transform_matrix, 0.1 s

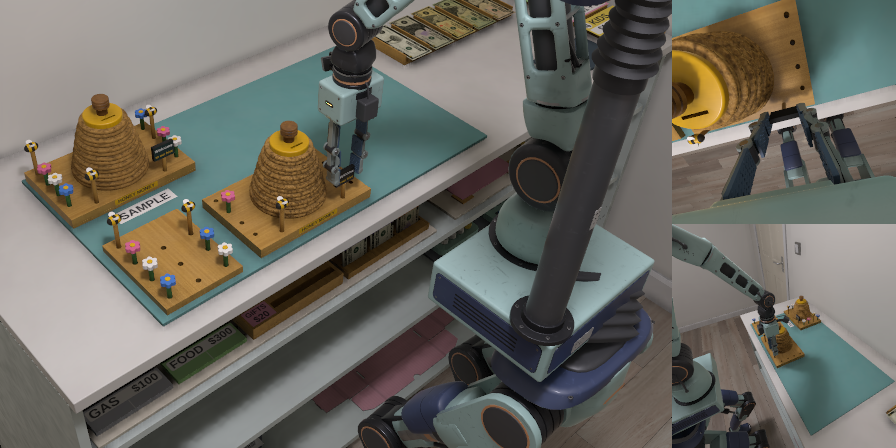R 388 71 102, 0 0 -100, -1 -100 0, 43. Base. Camera -430 917 1021, 52 -53 -67, -68 -73 5
matrix: 1.000 -0.011 0.002 0.388 -0.011 -1.000 0.000 0.071 0.002 0.000 -1.000 0.102; gripper: 0.043
base: 0.000 0.000 0.000

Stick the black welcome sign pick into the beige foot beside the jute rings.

matrix: 1.000 -0.011 0.002 0.388 -0.011 -1.000 -0.001 0.071 0.002 0.000 -1.000 0.099; gripper: 0.032
